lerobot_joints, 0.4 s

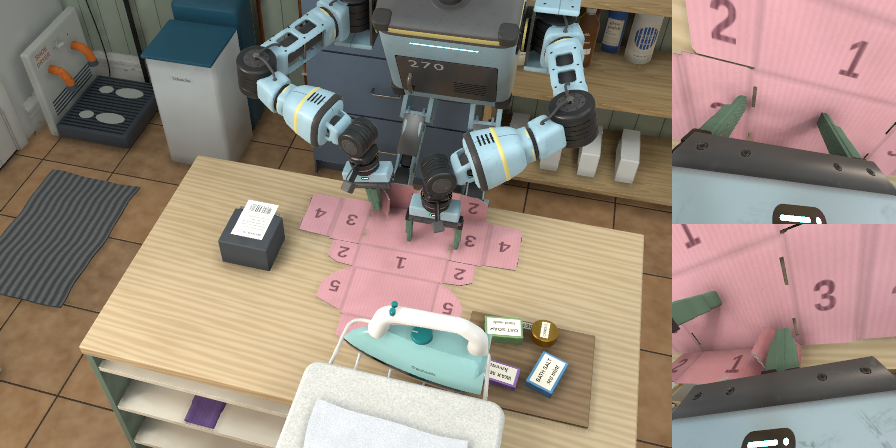R joints 119 34 -98 106 -91 70 -109, 487 -90 35, 0 21 -98, 0 -98 -21, 0. L joints 124 17 -108 84 -86 73 -113, 548 61 15, 0 0 -100, 1 -100 0, 100. Torso joints 333. Base. Camera 1757 226 1363, -65 -22 -73, -28 96 -4
{"right_j1.pos": 118.8, "right_j2.pos": 33.9, "right_j3.pos": -97.6, "right_j4.pos": 105.6, "right_j5.pos": -91.0, "right_j6.pos": 70.5, "right_j7.pos": -108.5, "right_grip.pos": 0, "left_j1.pos": 124.1, "left_j2.pos": 16.5, "left_j3.pos": -107.6, "left_j4.pos": 83.7, "left_j5.pos": -86.0, "left_j6.pos": 73.3, "left_j7.pos": -113.2, "left_grip.pos": 91, "t1.pos": 333.3, "forward.pos": 0.0, "left.pos": 0.0, "turn_left.pos": 0.0}

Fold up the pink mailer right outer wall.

{"right_j1.pos": 119.4, "right_j2.pos": 32.1, "right_j3.pos": -98.4, "right_j4.pos": 105.5, "right_j5.pos": -91.2, "right_j6.pos": 69.6, "right_j7.pos": -106.7, "right_grip.pos": 0, "left_j1.pos": 123.0, "left_j2.pos": 16.3, "left_j3.pos": -108.1, "left_j4.pos": 83.0, "left_j5.pos": -86.5, "left_j6.pos": 72.2, "left_j7.pos": -113.7, "left_grip.pos": 91, "t1.pos": 333.1, "forward.pos": 0.1, "left.pos": -0.2, "turn_left.pos": 0.0}
